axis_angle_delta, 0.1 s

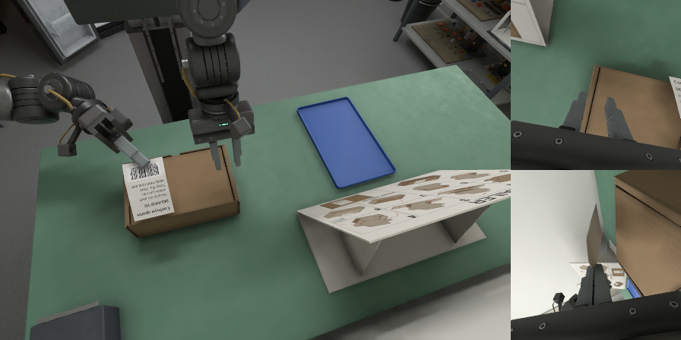R 552 -49 163, 77 59 -23, -28 -1 -96, 0. L 579 114 149, 30 0 -95, 1 -100 0, 30. Base. Camera 872 77 629, -47 16 -87, 25 97 4

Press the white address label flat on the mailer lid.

right position: -2.6 3.0 -0.5; rotation: 0.13 0.08 -0.99 0.4; gripper: 0.0
left position: 0.2 -0.1 0.0; rotation: 0.09 -0.99 -0.10 0.5
base: 0.0 0.0 0.0
